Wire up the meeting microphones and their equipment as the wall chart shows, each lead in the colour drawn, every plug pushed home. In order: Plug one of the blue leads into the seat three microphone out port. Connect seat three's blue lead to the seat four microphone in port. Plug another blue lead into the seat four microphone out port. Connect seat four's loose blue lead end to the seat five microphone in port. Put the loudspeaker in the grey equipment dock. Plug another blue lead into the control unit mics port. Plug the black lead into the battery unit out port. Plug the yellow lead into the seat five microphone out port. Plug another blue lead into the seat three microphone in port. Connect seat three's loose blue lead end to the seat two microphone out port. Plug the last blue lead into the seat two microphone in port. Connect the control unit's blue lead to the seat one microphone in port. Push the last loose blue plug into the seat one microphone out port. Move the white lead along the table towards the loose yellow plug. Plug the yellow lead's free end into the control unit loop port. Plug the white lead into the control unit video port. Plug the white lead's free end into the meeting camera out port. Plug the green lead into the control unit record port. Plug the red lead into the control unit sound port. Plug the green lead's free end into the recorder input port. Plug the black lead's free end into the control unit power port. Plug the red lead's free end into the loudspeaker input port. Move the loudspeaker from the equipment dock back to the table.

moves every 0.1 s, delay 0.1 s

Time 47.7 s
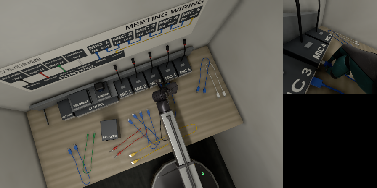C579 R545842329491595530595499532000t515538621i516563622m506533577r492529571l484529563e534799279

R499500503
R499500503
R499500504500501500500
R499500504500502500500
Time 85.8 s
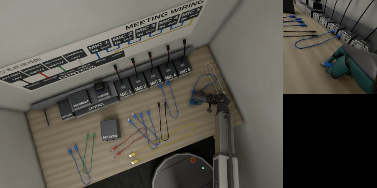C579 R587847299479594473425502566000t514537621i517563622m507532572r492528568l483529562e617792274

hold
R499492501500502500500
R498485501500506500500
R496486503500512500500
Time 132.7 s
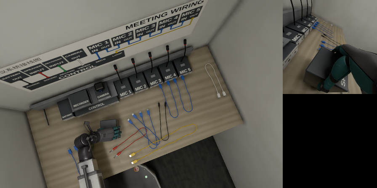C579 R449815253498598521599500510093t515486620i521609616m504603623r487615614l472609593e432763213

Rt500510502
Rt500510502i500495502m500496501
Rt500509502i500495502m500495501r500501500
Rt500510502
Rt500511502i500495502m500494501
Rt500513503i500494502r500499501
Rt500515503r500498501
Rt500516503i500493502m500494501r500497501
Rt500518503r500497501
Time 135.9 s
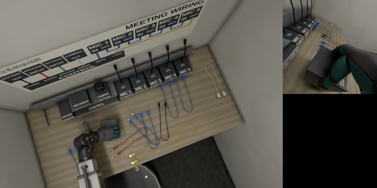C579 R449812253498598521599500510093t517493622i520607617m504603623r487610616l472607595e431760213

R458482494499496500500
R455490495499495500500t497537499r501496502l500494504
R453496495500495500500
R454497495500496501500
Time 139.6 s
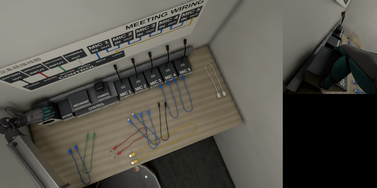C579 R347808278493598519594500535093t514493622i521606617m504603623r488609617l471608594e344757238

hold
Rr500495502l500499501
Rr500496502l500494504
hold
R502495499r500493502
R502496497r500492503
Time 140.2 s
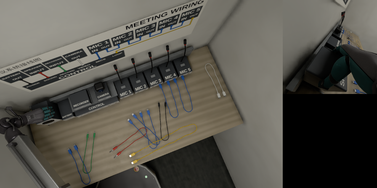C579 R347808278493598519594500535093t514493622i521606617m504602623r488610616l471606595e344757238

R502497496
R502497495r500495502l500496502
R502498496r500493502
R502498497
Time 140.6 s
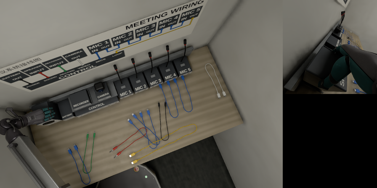C579 R347809276493598519594500535093t515492622i521606617m505602623r488609617l471606595e345758237

R502499498t496535499l500499501
R502499499r500495502
R501500499
R501499499
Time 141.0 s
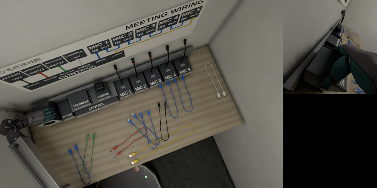C579 R347811276493598519594500535093t515493622i521606617m505602623r488609617l471607595e345760236

R501499499r500493502l500495503
R502499499
R502500499
R502500499m500481501r499495502l500499500
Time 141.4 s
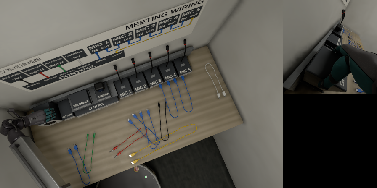C579 R347813276493598519594500535093t515492622i521606617m505602623r488608617l472606595e345761236

R501500499
R501499499
R501498499
R501498499
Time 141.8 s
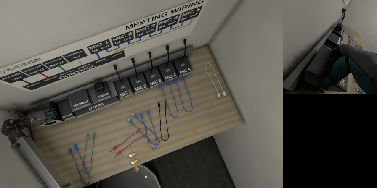C579 R348815276493598519594500535093t515493622i521606617m504602623r487609617l472606595e345763236

R501499499
Rr500493503l500499501
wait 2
R501495500t496534499r500490503
hold
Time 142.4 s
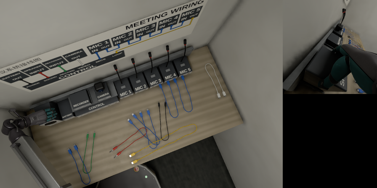C579 R348815276493598519594500535093t515493622i521606617m504602623r488610617l472607595e345763237

hold
Rr500493502
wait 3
Rm501480501r500495502l499499501
hold
R501499500t497519501i500490503m500489501r500497501
Rt500502500i500499500m500499500r500499500l501500500
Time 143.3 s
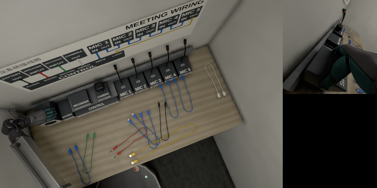C579 R348815276493598519594500535093t515493622i521606617m505602623r488609617l471607595e345763237

Rt500499500i500501500m500501500r500499500
Rr500500499l500501499
Rt499499499i500500499m500501500r500501499l500501499
Ri500500499
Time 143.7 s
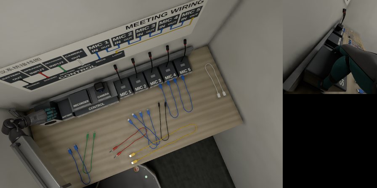C579 R348815277493598519593500536093t516490622i522609616m505605623r488610616l472608594e345763237

Rt499496498i500503497m500504498r500505497l500504497
Rt499491495i500510493m499508494r500510494l499507494
Rt499488495i500512492m499514490r500512492l499508493
Rt499490496i500509495m499510493r500510494l499505496
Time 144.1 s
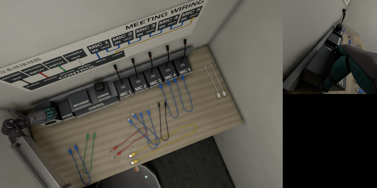C579 R348814276493598519593500535093t515487620i522612613m505609621r488615613l472612591e345763237

Ri500503498m500505497r500505497l500501499
Rt501498498i500499501r500501500l500499501
R501498499t501499499i500498502r500498501l500498502
R501495497i500497502r500498502l500498502
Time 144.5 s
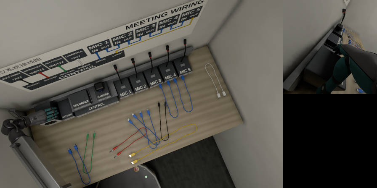C579 R348815276493598519594500535093t515477616i522620608m504618614r488624607l471615587e345763236

R502490495i500497502r500497502
R503482494r500497502
R503477494r500497502
R503476494r500498502
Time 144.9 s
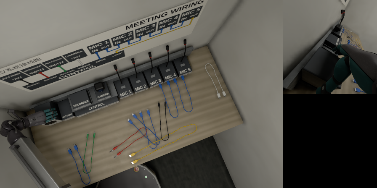C579 R348809274493598519594500535093t515477615i522616611m504618614r488620610l471614589e346757234

R503482496
R502491498
hold
hold
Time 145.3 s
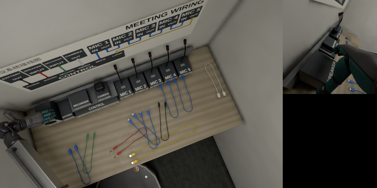C579 R349803272493598519594500535093t515477615i522616611m504618614r488619611l471614589e346753233

hold
hold
hold
R501501502
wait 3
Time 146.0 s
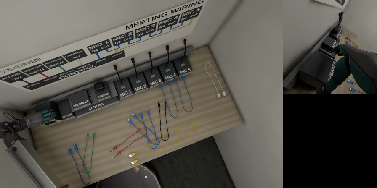C579 R349804272493598519594500535093t515477615i522616611m504618614r488619611l471614589e346753233

R505499488
R510500474
R515500461
R518500455
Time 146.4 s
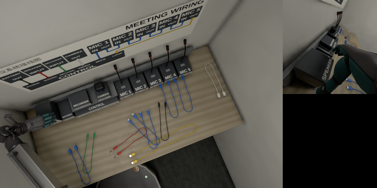C579 R352804263493598519594500535093t515477615i522616611m504618614r488619611l471614589e350753224

R518499455
R517500459
R514500467
R510500475
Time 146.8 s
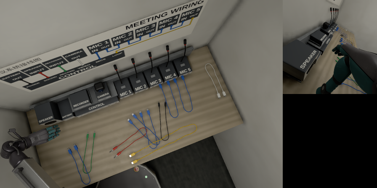C579 R359803245493598520593500535093t515477615i522616611m504618614r488619611l471614589e358753207

R506500486
hold
hold
hold
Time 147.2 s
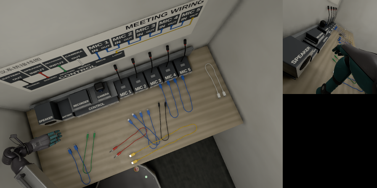C579 R361803242493598519594500535093t515477615i522616611m504618614r488619611l471614589e359753204

hold
B499501500
B492504500
B481511500
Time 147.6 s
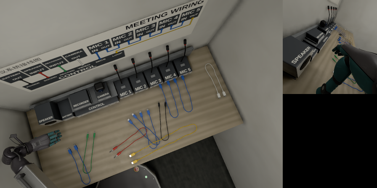C579 R360804241493598519594500535093t515477615i522616611m504618614r488619611l471614589e359753203

B470518500
B465521500
B467520500
B477514500
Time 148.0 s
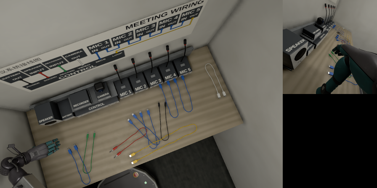C579 R359803225493598519594500535093t515477615i522616611m504618614r488619611l471614589e358753187

B489506500
hold
hold
hold
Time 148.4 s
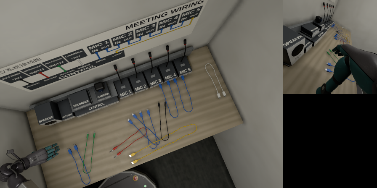C579 R359804223493598519594500535093t515477615i522616611m504618614r488619611l471614589e358753185

hold
hold
hold
hold
Ri499499501m500498501
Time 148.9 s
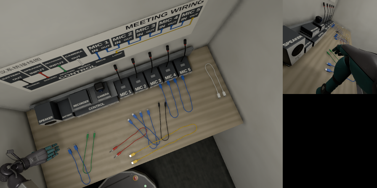C579 R359803222493598519594500535093t515477615i522616611m504618614r488619611l471614589e358753184

Rt500503502i497496503m500484504r499491504l500498502
Rt501507505i496492506m500449500r499465507l501483511
Rt500511506i495489507m501433486r501430491l505448512
Rt500511505m502438471r503427472l508428492
Rt503507502i498494502m502464470r504450466l509438472
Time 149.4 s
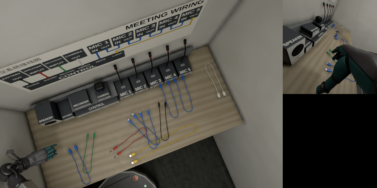C579 R359803222493598519594500535085t515484620i517607617m505561612r488567615l474581604e358753184

Rl506467469
Rt500501500r501493486l503491484
Rt498500500r501496492l502498493
Rm500499500r500498494
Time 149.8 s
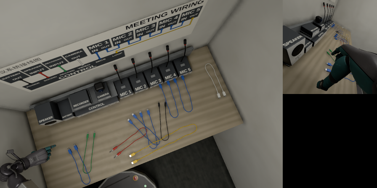C579 R359803222493598519594500535065t517490622i516603618m506537587r491533582l481534574e358753184

Rt499500500l501499498
hold
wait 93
R514500500t500503500i500490502
R528501499500499500500t500506500i500481495
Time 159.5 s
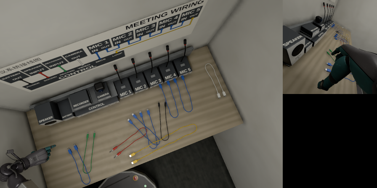C579 R359803222493598519594500535065t515490622i516603618m506536587r491532579l482532571e359753184

R540502498501492500500t500509500i500479489
R544502498501485500500t500510500i501484486
R545501498501481501500t499510498i501489490
R545501499501480501500t500511492i502490496
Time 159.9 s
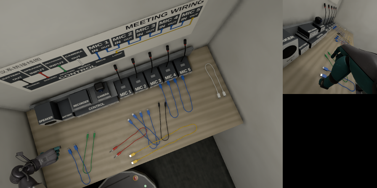C579 R375804221490598519588500548043t515500622i516580608m506536587r491532579l482532571e380754178

R546502498502480501500t500511488i501490499
R545502501502481501500t501511487i501494500
R536501514502481501500t501510490i500495499
R527502528501481500500t501510493
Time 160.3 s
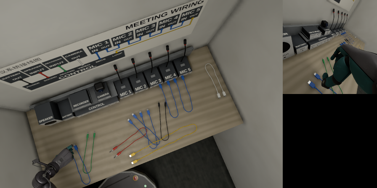C579 R393805222483597517570500571023t516514609i517570606m506536587r491532579l482532571e403754173

R526502536501481500500t501510496
R529502537501481501500t501505499
R537502535501480502500t500505499i501493497m500500498r500499497l501500499
R544502532501480502500t500499500i500499500m500501500r500500499l501500500
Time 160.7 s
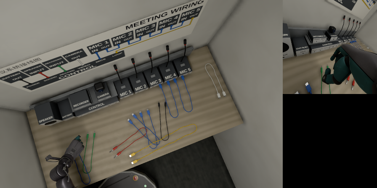C579 R403805233479597513551500586013t517524604i518568605m506536587r491532579l482532571e415755180

R550502526501481502500t501502500i500501501
R554502521501482501500t501502500m500500501l500500501
R547501513501485501500
R538501506501488501500
